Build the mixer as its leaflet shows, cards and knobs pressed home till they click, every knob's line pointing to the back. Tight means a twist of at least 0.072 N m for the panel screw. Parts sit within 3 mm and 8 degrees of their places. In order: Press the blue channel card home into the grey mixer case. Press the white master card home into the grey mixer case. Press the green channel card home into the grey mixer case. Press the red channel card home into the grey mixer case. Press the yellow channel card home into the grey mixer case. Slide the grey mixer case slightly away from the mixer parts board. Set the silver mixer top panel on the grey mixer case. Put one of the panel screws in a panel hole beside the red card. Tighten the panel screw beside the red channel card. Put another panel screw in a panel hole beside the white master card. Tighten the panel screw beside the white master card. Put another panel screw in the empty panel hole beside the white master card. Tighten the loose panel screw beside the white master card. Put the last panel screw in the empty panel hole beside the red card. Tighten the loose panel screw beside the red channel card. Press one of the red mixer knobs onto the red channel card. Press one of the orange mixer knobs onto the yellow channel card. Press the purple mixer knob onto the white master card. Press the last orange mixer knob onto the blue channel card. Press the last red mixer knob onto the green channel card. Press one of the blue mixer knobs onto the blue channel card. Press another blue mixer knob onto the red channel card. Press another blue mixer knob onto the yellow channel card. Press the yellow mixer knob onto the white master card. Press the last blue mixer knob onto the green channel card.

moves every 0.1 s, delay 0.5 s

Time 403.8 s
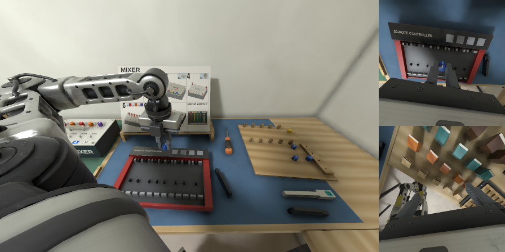C538 R616558206500600500577500436110e596522140 L473583321500600501599500484018e405536315 E540537

L431501495500496500500e495504439
L435501510500497500500e499502465
L439500529500498501500e500499495
L442500540500498501500e500497515
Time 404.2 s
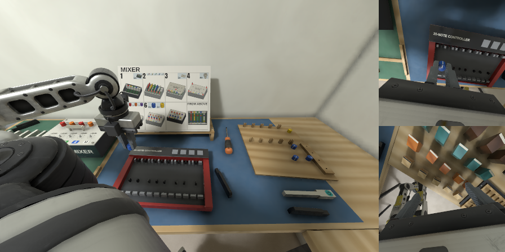C538 R616557206500600500577500436110e596522140 L443583321501600500600499490018e385536283 E540537

L442501542500498501500e500496522
L444500541500498501500e501496526
L448500539e503497530
L459500531501499501500e503498526
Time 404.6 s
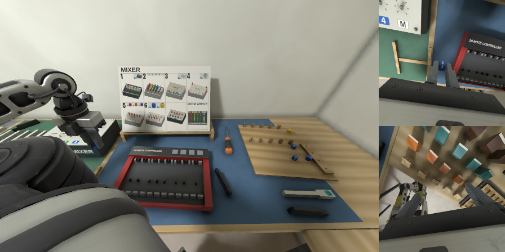C538 R616558207500600500577500436110e596523140 L414583323501600500600499495018e382538259 E540537

L472501521501499501500e503499519
L486500512
hold
hold
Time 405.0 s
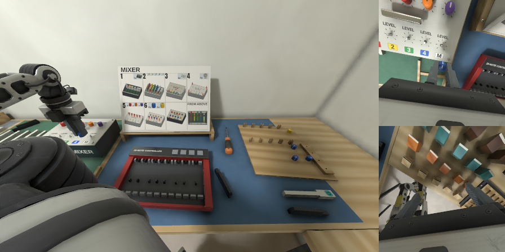C538 R616558206500600500577500436110e596522140 L390583339501600499600499498018e382537267 E540537

hold
hold
hold
hold
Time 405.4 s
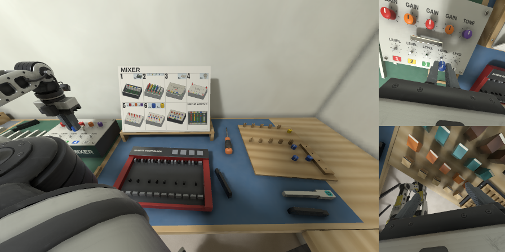C538 R616558206500600500577500436110e596522140 L380584347500600500600500499018e383536275 E540537

L500500501
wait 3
L500511499
L500521499500499500500
L500522499
